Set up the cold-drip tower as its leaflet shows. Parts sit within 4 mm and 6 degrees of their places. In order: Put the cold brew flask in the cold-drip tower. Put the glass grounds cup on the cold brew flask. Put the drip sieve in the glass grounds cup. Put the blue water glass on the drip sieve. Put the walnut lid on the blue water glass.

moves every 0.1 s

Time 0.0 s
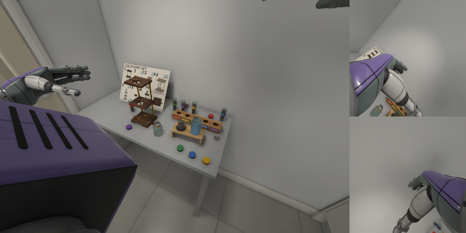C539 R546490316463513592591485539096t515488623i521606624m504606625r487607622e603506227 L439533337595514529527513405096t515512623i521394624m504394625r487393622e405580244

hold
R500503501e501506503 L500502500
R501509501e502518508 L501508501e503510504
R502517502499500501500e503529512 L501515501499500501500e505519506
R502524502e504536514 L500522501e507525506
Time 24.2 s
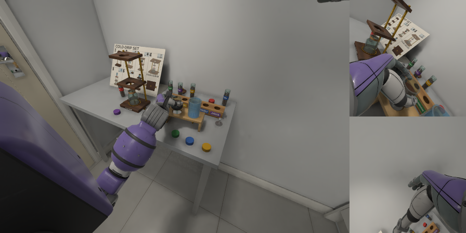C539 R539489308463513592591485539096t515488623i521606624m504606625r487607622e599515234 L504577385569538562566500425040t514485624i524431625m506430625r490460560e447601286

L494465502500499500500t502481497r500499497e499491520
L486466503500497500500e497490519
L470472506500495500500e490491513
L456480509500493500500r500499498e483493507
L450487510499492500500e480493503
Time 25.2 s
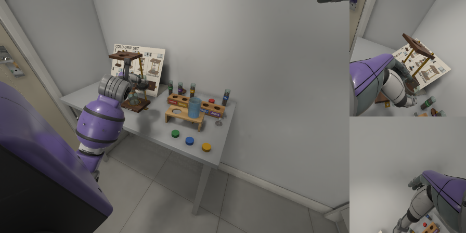C539 R539489308463513592591485539096t515488623i521606624m504606625r487607622e599515234 L461556395552538576583500444040t514485624i524431626m506430626r490458556e433592295

L449487510499491500500e486490505
L450487510500491501500e487490505
L451488510500491501500e488490505
L457489509500492500500e490490506
L468491506500494500500
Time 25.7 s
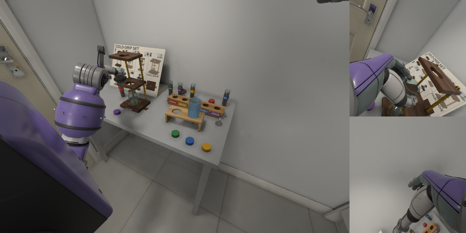C539 R539489308463514592591485539096t515488623i521606624m504606625r487607622e599515234 L436550400540539583590500456040t514485624i524431626m506430626r490458556e427587298

L479494504500496500500
L490497502
L497499501500499500500
hold
L500500500500499500500
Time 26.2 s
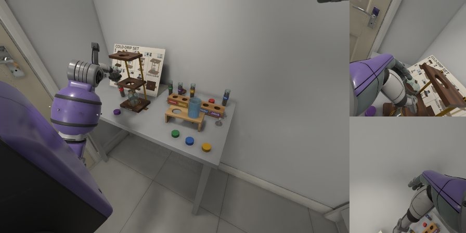C539 R539489308463513592591485539096t515488623i521606624m504606625r487607622e599515234 L432549401538539584591500459040t514485624i524431626m506430626r490458556e425585299

hold
hold
L503500508
L506500516
L509500523
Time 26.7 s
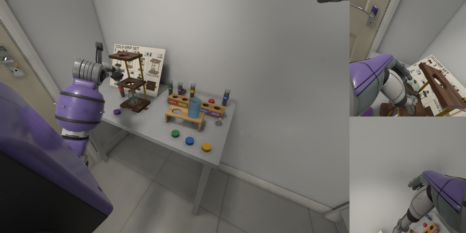C539 R539489308463513592591485539096t515488623i521606624m504606625r487607622e599515234 L434549405538539584591499459040t514485624i524431626m506430626r490458556e426584301

L511500526501500499500
L511500526
L512501526e505489516
L511504523
L509509520
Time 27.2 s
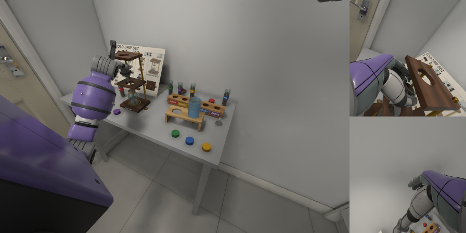C539 R539488308463513592591485539096t515488623i521606624m504606625r487607622e599515234 L439550418538538584591499459040t514485624i524431626m506430626r490458556e430579309

L505515512
L502521505
L500522500
L500518499
L500514500
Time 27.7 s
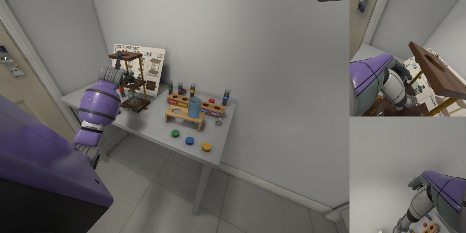C539 R539488308463513592591485539096t515488623i521606624m504606625r487607622e599515235 L440560421538538584591499459040t514485624i524431626m506430626r490458556e433582308

L500512500
L500511500
L500511500
hold
L500502500
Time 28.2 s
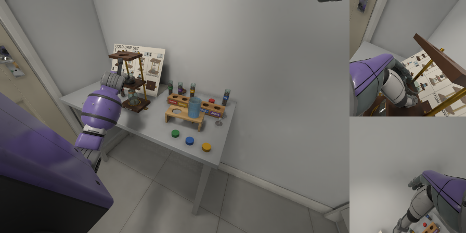C539 R539488308463514592591485539096t515488623i521606624m504606625r487607622e599515234 L440564421538538584591499459040t515485624i524431626m506430625r490458556e434584306

hold
hold
Lt501486498i499507498m500507497r500499500
Lt500495499i500502499m500502499
Lt500501500i500499500m500499500r500501500
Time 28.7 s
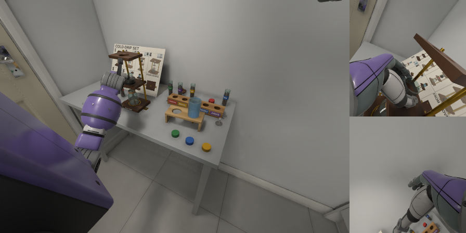C539 R539488308463513592591485539096t515488623i521606624m504606625r487607622e599515234 L440564421538538584591499459041t515486624i524431625m506430625r490457556e434584306

Lt500501500m500499500r500501500
L500500500t500501500i500498500m500498500
Lt500502500i500497500m500497500
Lt500505500i500493500m500493500r500500502
Lt500508500i500487500m500488500r500501505
